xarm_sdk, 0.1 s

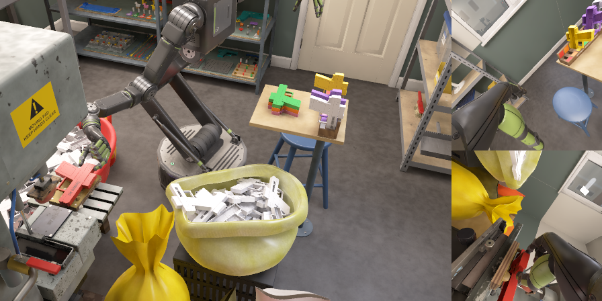R 62 -832 53, 19 -95 -23, 98 20 -1, 24, tips 15 19 124, 16 73 125, 6 44 69, -10 40 61, -21 40 55. L 364 339 262, 0 0 -100, -100 0 0, 96, tips 15 12 123, 21 -106 124, 4 -106 125, -13 -107 122, -28 -104 102. Base. Camera 899 -1493 975, -34 68 -65, 88 48 4
right.set_servo_cartesian([62.2, -832.3, 52.9, -178.6, 76.4, 103.0])
right.set_gripper_position(214)
right.move_thumb(15.3, 19.2, 124.2)
right.move_index(15.9, 72.9, 125.2)
right.move_middle(6.1, 43.8, 69.0)
right.move_ring(-9.6, 40.2, 61.0)
right.move_little(-20.8, 40.0, 55.2)
left.set_servo_cartesian([363.8, 338.6, 262.2, 180.0, 0.0, -90.0])
left.set_gripper_position(850)
left.move_thumb(15.1, 12.0, 123.1)
left.move_index(21.1, -105.7, 124.2)
left.move_middle(4.0, -106.2, 125.3)
left.move_ring(-12.5, -106.9, 121.5)
left.move_little(-28.1, -104.4, 102.2)
base.move(0.0, 0.0, 0.0)

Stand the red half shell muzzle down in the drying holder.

right.set_servo_cartesian([60.9, -825.0, 78.1, -178.5, 76.4, 103.0])
right.set_gripper_position(87)
right.move_thumb(15.3, 30.2, 122.2)
right.move_index(15.9, 61.9, 123.2)
right.move_middle(6.1, 43.8, 66.0)
right.move_ring(-9.6, 40.2, 58.9)
right.move_little(-20.8, 39.9, 53.2)
left.set_servo_cartesian([363.8, 338.7, 262.2, 180.0, 0.1, -90.0])
base.move(-0.1, 0.2, 0.0)
